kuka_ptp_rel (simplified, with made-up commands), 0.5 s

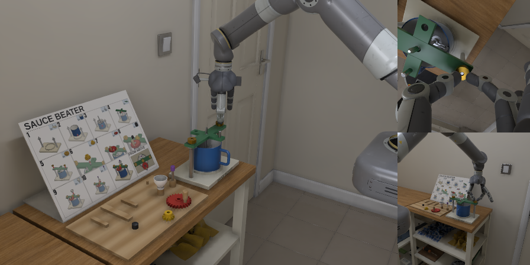R joints -5 44 -19 80 -3 68 22, 696 -87 176, 0 0 -100, 52 -85 0, 7, tips 0 -16 173, 30 111 168, 0 14 175, -30 111 167. Torso joints 849. Camera -42 1059 669, 54 -75 -38, -80 -60 3

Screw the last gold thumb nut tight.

PTP_REL {A1 -2.21, A2 0.68, A3 -3.42, A4 -0.12, A5 2.25, A6 0.69, A7 12.33}
GRIP(0.3)
SET_thumb({thumb_x 0.0, thumb_y 1.0, thumb_z -0.1})
SET_index({index_x 0.0, index_y -9.6, index_z 6.4})
SET_middle({middle_x 0.0, middle_y -1.8, middle_z -1.2})
SET_ring({ring_x 0.0, ring_y -12.9, ring_z 6.9})
